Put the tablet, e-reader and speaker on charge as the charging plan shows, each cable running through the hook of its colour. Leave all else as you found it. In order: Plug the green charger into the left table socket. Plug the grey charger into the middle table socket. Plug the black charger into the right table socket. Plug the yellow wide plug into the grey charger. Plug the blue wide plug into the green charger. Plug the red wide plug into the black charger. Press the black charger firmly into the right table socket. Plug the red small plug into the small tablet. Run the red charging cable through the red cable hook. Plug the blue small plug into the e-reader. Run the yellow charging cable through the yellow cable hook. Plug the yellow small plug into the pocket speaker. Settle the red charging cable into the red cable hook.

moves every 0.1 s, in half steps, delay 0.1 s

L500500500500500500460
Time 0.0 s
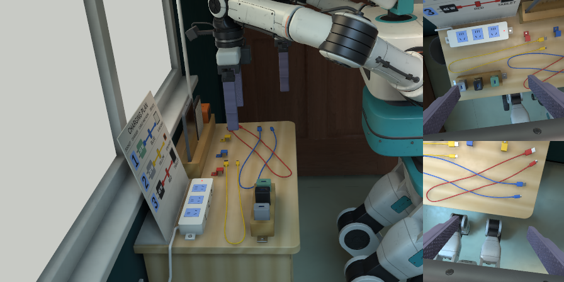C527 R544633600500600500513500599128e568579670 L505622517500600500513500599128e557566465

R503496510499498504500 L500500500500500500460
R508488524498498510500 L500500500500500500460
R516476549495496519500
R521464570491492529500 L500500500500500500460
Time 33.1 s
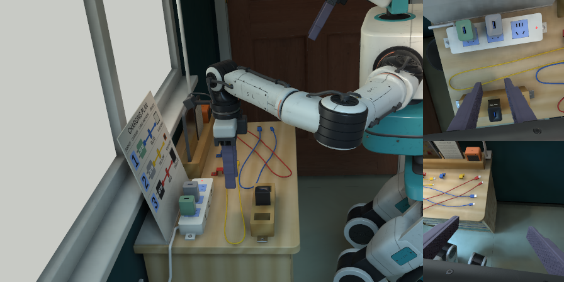C527 R573614651448585494516517597128e652596701 L502658503499600500513500599042e553600448

L563500487
L541498492
L520500497
hold
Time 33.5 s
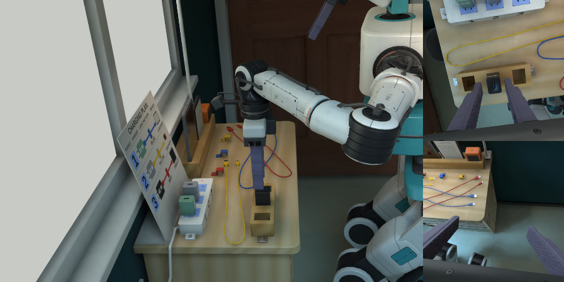C527 R573614651448585494516517597128e652596701 L516658500499600500513500599042e563604442

hold
hold
L500520500
L500540500
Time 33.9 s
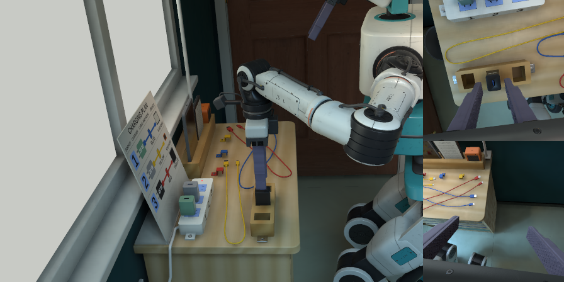C527 R573614651448585494516517597128e652596701 L516658500500600500513500599042e563604442

L501544498
L502538501
L502524501
hold
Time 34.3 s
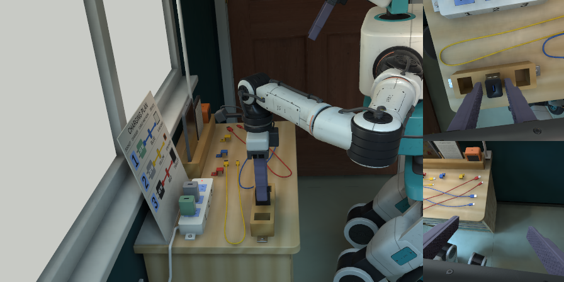C527 R573614651448585494516517597128e652596701 L517667500500600500513500599042e564605442

hold
L498498499500500500460
L497500501500500500460
L499500502500500500460
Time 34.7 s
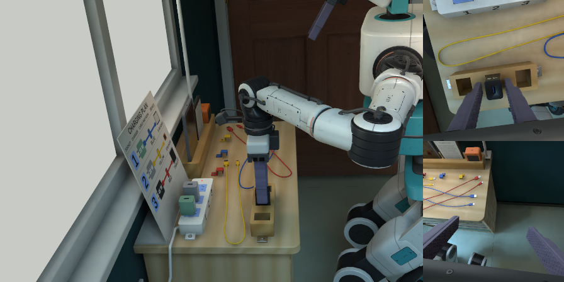C527 R573614651448585494516517597128e652596701 L517668500500600500513500599042e564605441

hold
L500500500500500500460
L500500500
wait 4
L500480500
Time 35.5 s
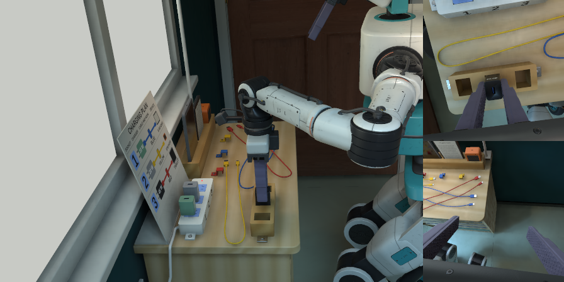C527 R573614651448585494516517597128e652596701 L517668500500600500513500599028e564605442

L497460501
L492444505
L477438515501500503500
L446458535500500504500e453468529
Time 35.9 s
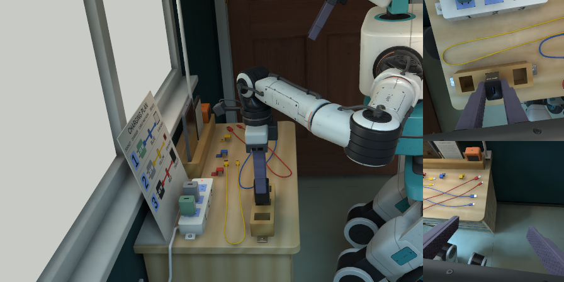C527 R573614651448585494516516597128e652596701 L516660500500600500513500599028e562604442

L417486554501500509500
L401498563500500511500
L403502564502500511500
L406502561502500511500
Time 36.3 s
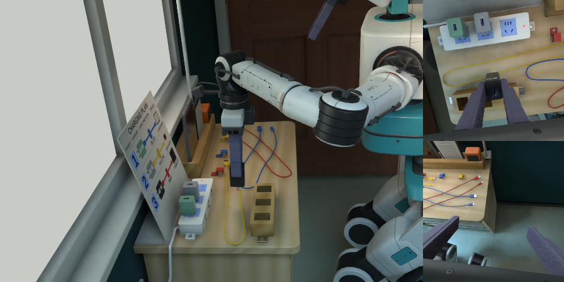C527 R573614651448585494516516597128e652596701 L500655511495600500513500599028e549597452

L411504554502500511500e449484555
L422508543e460486549
L437514530e466494545
L461522517
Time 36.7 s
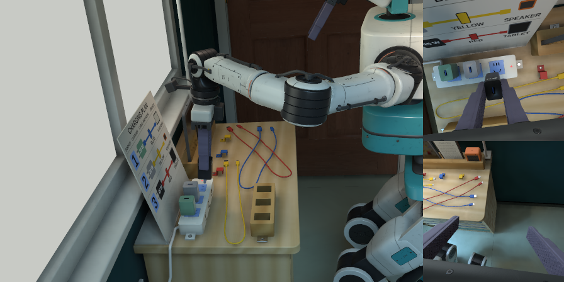C527 R573614651448585494516516597128e652596701 L481655523489599501513500599028e537593465

L483524506
L496516500
hold
L500502500
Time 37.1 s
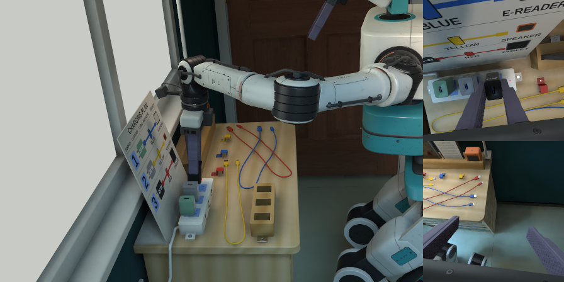C527 R573614651448585494516516597128e652596701 L475659525488599502513500599028e534594469

hold
hold
L500504500
L500508500
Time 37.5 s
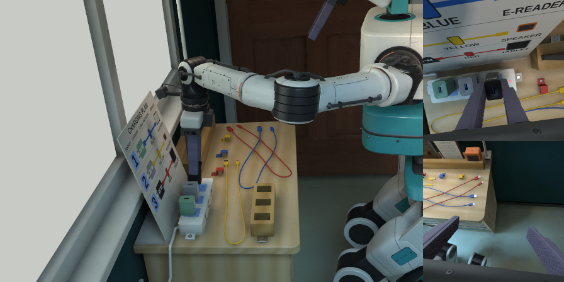C527 R573614651448585494516517597128e652596701 L475660525488599502513500599028e534594469

L500510500
L502508501
L501504503
L502504505500500500500
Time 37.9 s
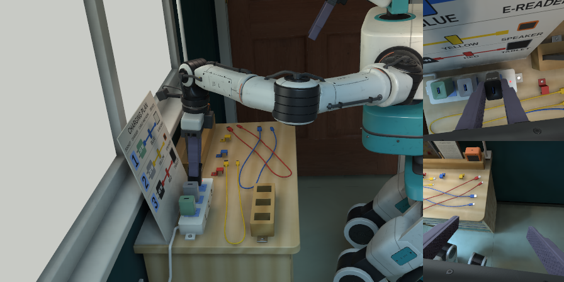C527 R574614651448585494516517597128e652596701 L475661525488599501513500599028e534594469

hold
L503506503
L504506500
L504506500501500496500
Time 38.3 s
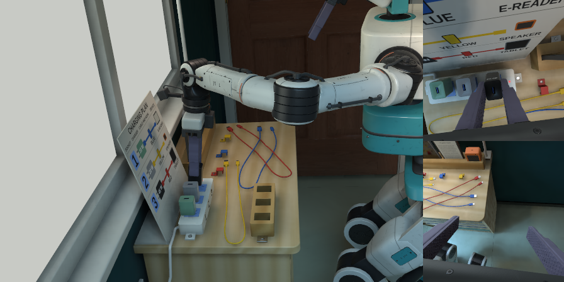C527 R574614651448585494516517597128e652597701 L475661526487599501513500599028e533594469

L503506497500500494500
L498504499499500491500
L497506501498500489500
L496508500498500489500
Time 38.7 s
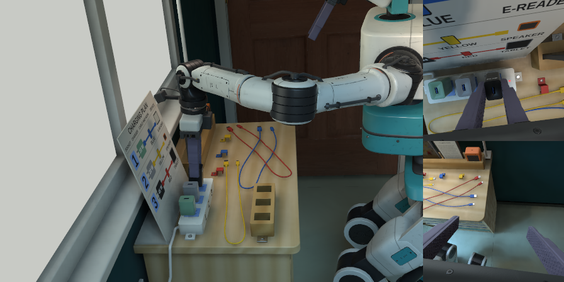C527 R574614651448585494516517597128e652597701 L475662526492600501513500599028e533595470

L496510500499500491500
L497512501500500494500
L498514499
L500514500
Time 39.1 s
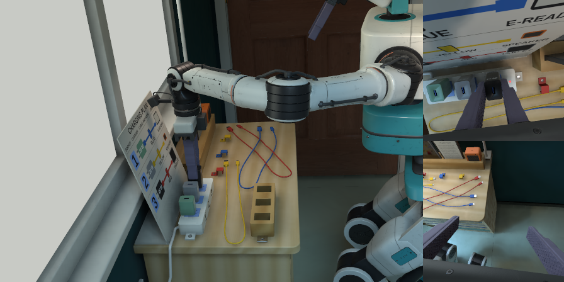C527 R574614651448585494516516597128e652596701 L475663526499600501513500599028e530595474

L500518500498500499500
L498522499
L498526499501500498500
L498526499
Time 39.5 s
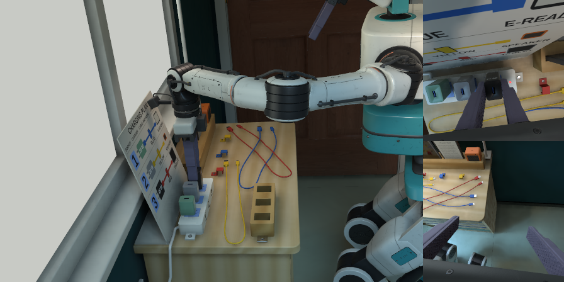C527 R574614651448585494516517597128e652596701 L474665526499600500513500599028e530595474

L500526500501500498500
L500532500
L500536500
L500502500500500500500
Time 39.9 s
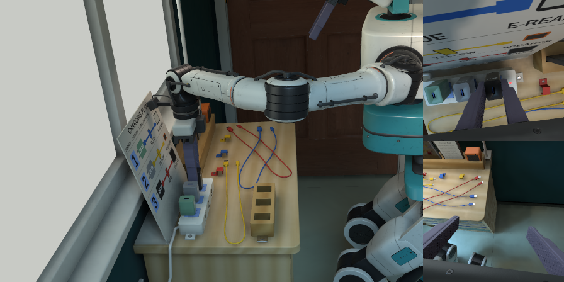C527 R574614651448585494516517597128e652596701 L474665526499600500513500599028e529596475

hold
hold
hold
hold
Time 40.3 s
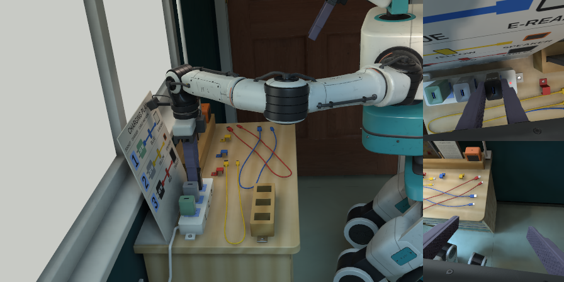C527 R574614651448585494516517597128e652597701 L474665526499600500513500599028e530596475

hold
L500500500
hold
hold
hold
L500500500500500500514
L500502500
L502502501
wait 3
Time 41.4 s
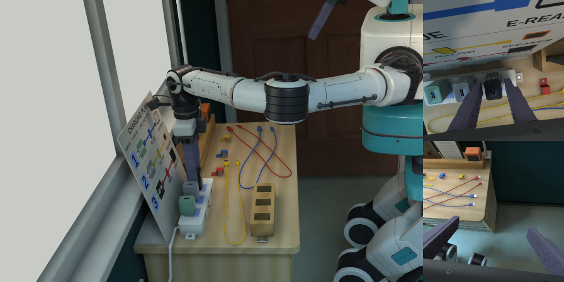C527 R573614651448585494516517597128e652596701 L475665526499600500513500599042e530596474

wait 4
L503494499
L509476499
L516460504504506501486
L526452516512520502500
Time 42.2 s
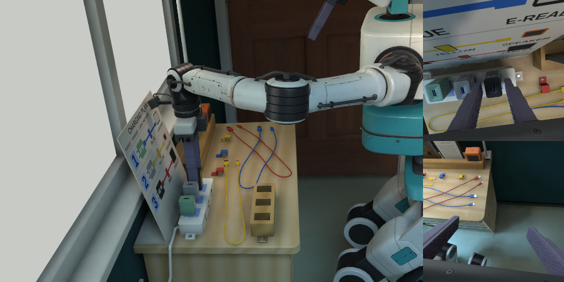C527 R573614651448585494516517597128e652596701 L475663526499600500513500599042e530595474

L533450532521534506500
L536458546526546510500
L536466552530550511500
L535474554532552512500
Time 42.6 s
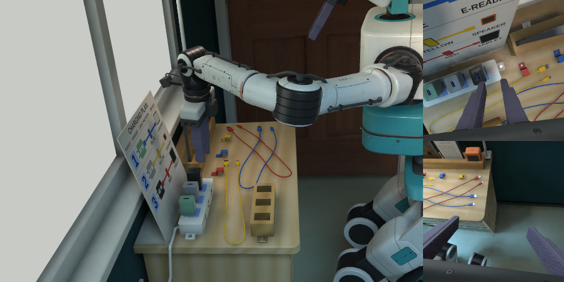C527 R573614651448585494516517597128e652596701 L482653532496599515537488592028e535595467

L533480553534552513500
L530490552532550517500e524512471
L523504552533548521500e523516472
L518520554531546525500
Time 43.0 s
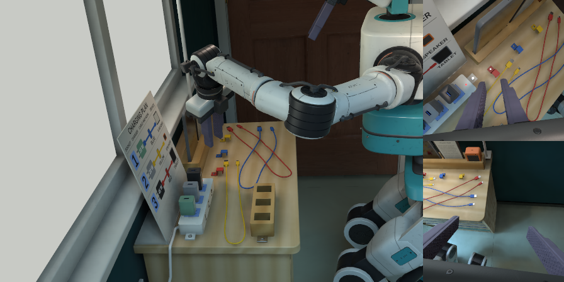C527 R573614651448585494516517597128e652597701 L490648544496592540571474566028e540598460

L514534552532546527500
L511542551533544532500
L509550550532540534500
L508550548531538531500
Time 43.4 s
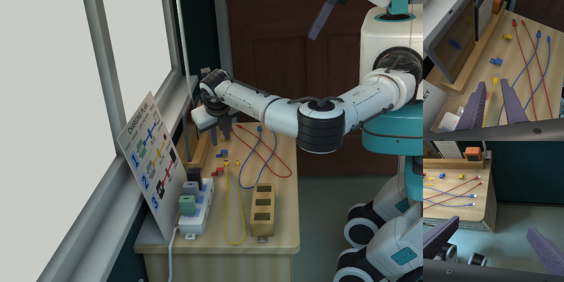C527 R573614651448585494516517597128e652597701 L493655556496578562593480530028e543605456

L505546543528534528500
L503534531519526522500
L504520519511516515500
L502510507506506507500
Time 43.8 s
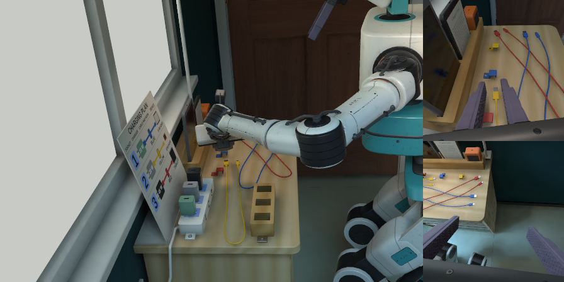C527 R573614651448585494516517597128e652597701 L494664565500563577600497503028e543612456

hold
hold
hold
L502520501
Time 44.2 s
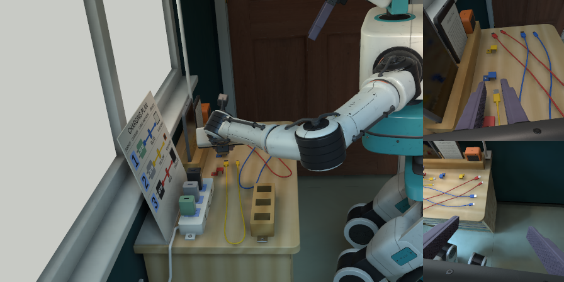C527 R573614651448585494516517597128e652597701 L495666566500561579600500500028e543613456

L501538503500502500500
L501544503
L501542503
L500538500
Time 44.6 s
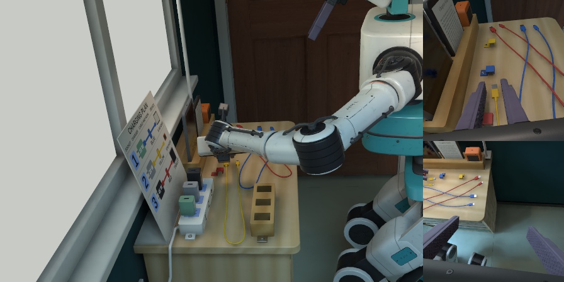C527 R573614651448585494516517597128e652597701 L495673566501561579600500499028e542615457

L500532500
L500518500e497498503
hold
hold
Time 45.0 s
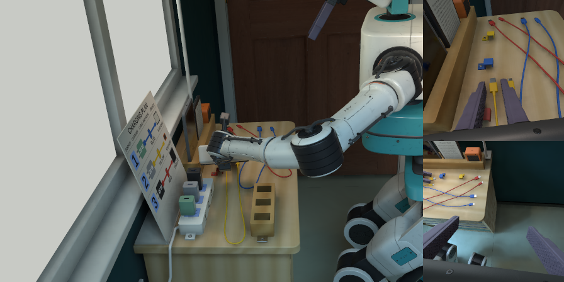C527 R574614651448585494516516597128e652597701 L495679566501561579600500499028e542617458

L500502500498500499472
hold
hold
hold
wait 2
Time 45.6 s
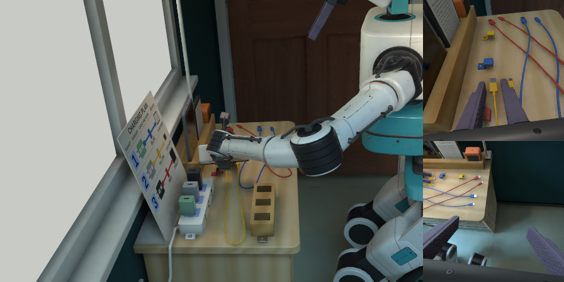C527 R574614651448585494516517597128e652597701 L495679566501562579600500499028e542617458

hold
hold
L500502500
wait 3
L500484494
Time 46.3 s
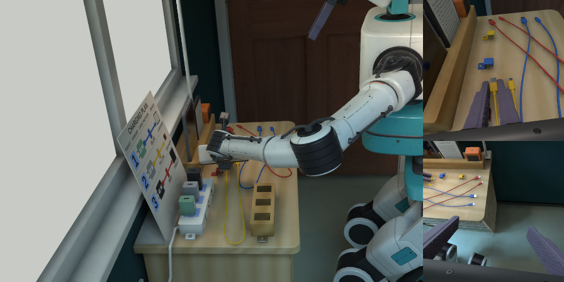C527 R574614651448585494516517597128e652597701 L495679566501562579600500499014e542617458

L499460487
L499434480500496494500
L502424473499488485500
L506426466496476471500
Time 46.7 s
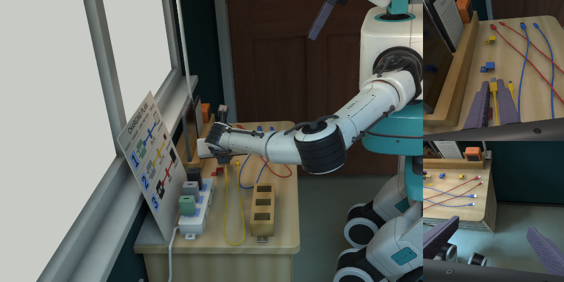C527 R573614651448585494516517597128e652597701 L495671564501562579600498501014e544614456

L510436463497468458500
L510444461496464454500
L512448462495462451500
L512452462495462451500
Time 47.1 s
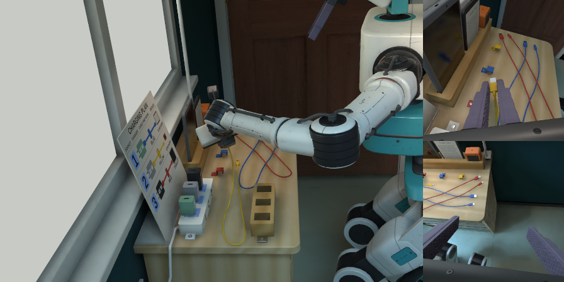C527 R573614651448585494516517597128e652597701 L496656555500564577593471524014e549609450

L510458461495462451500
L508466462495462451500
L503474463494460453500
L502486462494458455500
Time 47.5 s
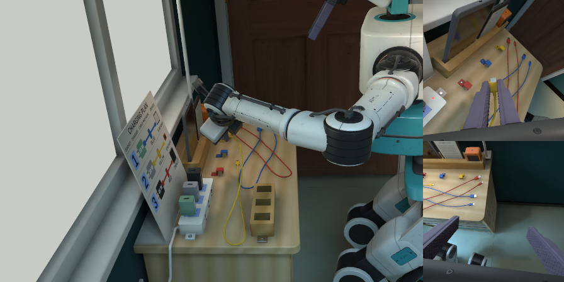C527 R573614651448585494516517597128e652597701 L499646547502567574565442550014e554606447

L499494463494458455500
L497500463494458455500
L495502462494458455500
L495504462494458455500
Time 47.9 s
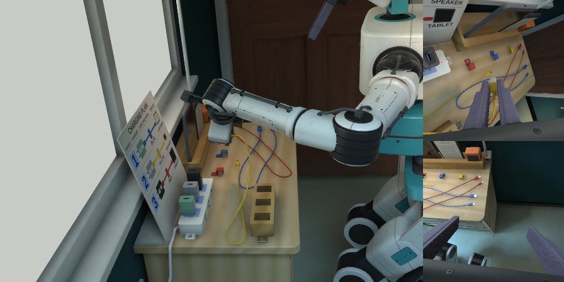C527 R573614651448585494516517597128e652597701 L498645538502570571522430568014e557606445

L495506462494458455500
L493506461493458457500
L491504462493458457500
L486504465493458457500
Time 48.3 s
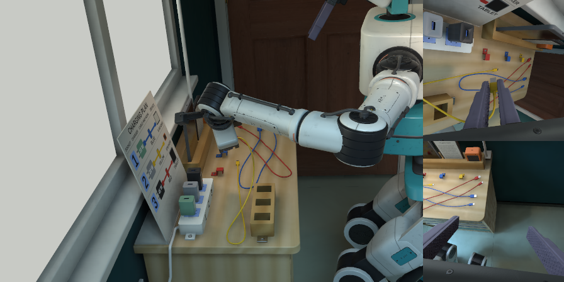C527 R573614651448585494516517597128e652597701 L497646530504573569475434571014e558606444

L481506465490456458500
L477508465490456458500
Re498500499 L472508466492454459500e486490510
L465510468492454459500
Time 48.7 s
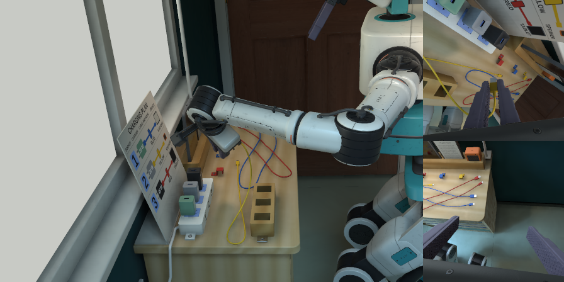C527 R573614651448585494516517597128e652597701 L493647521506575566433454559014e557605445

L463508469492454460500
L465510469490456460500
L463510469490456464500
L457516477492464471500
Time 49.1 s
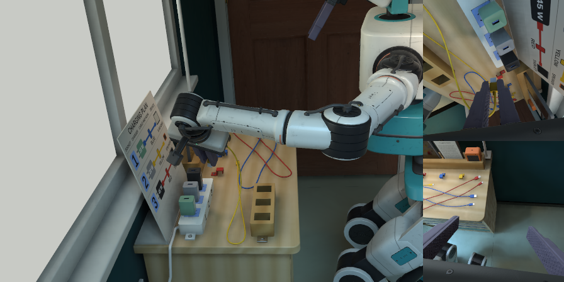C527 R573614651448585494516516597128e652597701 L485649514508577563407483532014e551604449

L454522487495476479500
L456524496497488490500
L465520502
L480510501
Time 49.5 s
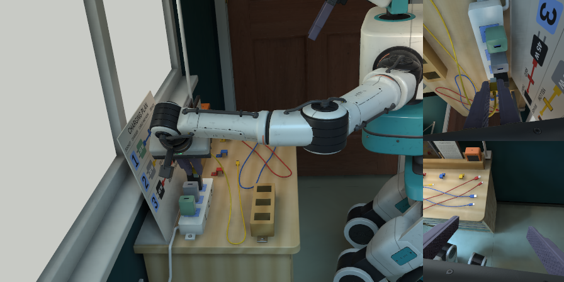C527 R573614651448585494516516597128e652597701 L476653511509578561401501514014e543604456

hold
L499500502
L500500500500500500500
L500500500
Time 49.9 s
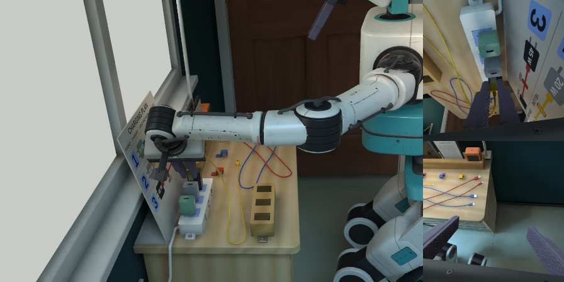C527 R573614651448585494516516597128e652597701 L473654511508579561401500513014e542604457

hold
L499502502494500504500
L497508501473498520500
L496510500457496533500
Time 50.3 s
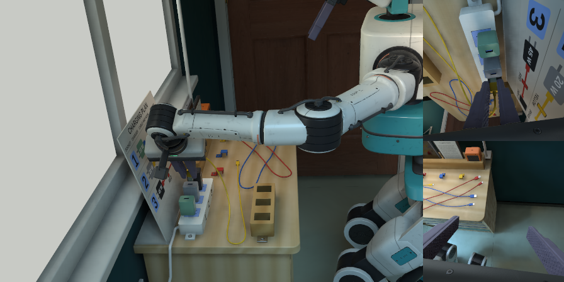C527 R573614651448585494516516597128e652597701 L473655511506582557401498513014e542604457

L496508500469498525500
L498508499
L502508501
L503504503
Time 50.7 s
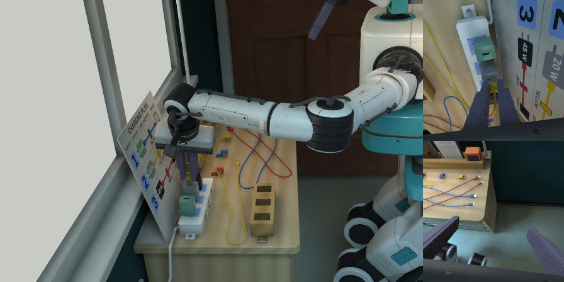C527 R573614651448585494516517597128e652597701 L472656512492591542402486513014e546602453

L507504505
L507504503
L510504502
L511504500505500498500
